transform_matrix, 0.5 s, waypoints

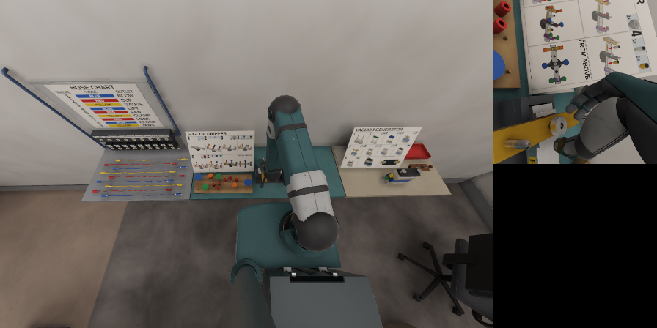R 467 61 112, 24 -31 -92, 80 60 1, 38, tips 15 20 125, 24 72 126, 6 73 126. Head 0 62. Camera 4 173 1037, 47 0 -88, 0 -100 0
matrix: -0.550 0.801 0.238 0.467 0.738 0.599 -0.311 0.061 -0.391 0.005 -0.920 0.112; gripper: 0.038; thumb: 0.015 0.020 0.125; index: 0.024 0.072 0.126; middle: 0.006 0.073 0.126
head: 0.001 1.083

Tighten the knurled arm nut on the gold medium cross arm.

matrix: -0.565 0.784 0.257 0.466 0.714 0.621 -0.324 0.061 -0.413 0.000 -0.911 0.091; gripper: 0.036; thumb: 0.015 0.021 0.125; middle: 0.006 0.072 0.126
